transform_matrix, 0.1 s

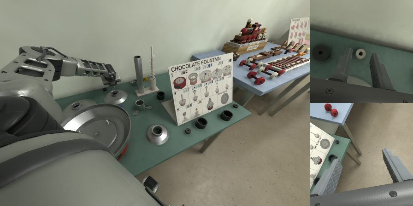R 473 -326 438, 71 2 -70, 1 -100 -1, 70. L 460 682 41, 30 53 -79, 87 -49 0, 31. Base. Head 35 45. Camera 107 47 490, 58 41 -71, 57 -82 0
right matrix: 0.701 0.010 0.714 0.473 -0.003 -1.000 0.017 -0.326 0.714 -0.014 -0.700 0.438; gripper: 0.070
left matrix: 0.385 0.873 0.299 0.460 0.691 -0.487 0.534 0.682 0.612 0.001 -0.791 0.041; gripper: 0.031
base: 0.000 0.000 0.000
head: 0.612 0.786

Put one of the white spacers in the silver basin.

right matrix: 0.699 0.011 0.715 0.473 -0.001 -1.000 0.017 -0.327 0.715 -0.012 -0.699 0.438
left matrix: 0.380 0.873 0.305 0.466 0.688 -0.487 0.538 0.689 0.618 0.005 -0.786 0.023
